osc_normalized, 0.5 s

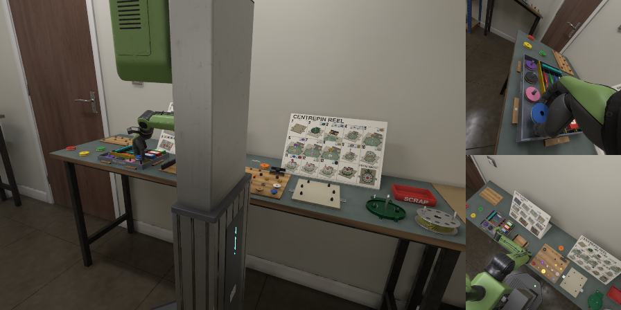R 453 -352 52, 1 -3 -100, 87 -49 2, 40, tips 14 18 124, 24 73 125, 6 73 125, -10 43 56. Base. Camera -358 539 455, 33 -89 -32, -93 -36 3

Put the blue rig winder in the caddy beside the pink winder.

[-0.003, 0.003, -0.036, 0.009, 0.001, 0.005, 0.46, 0.000, 0.000, 0.000, 0.000, 0.000, 0.000, 0.000, 0.000, 0.000, 0.000, 0.000, 0.000, 0.000, 0.000, 0.000]
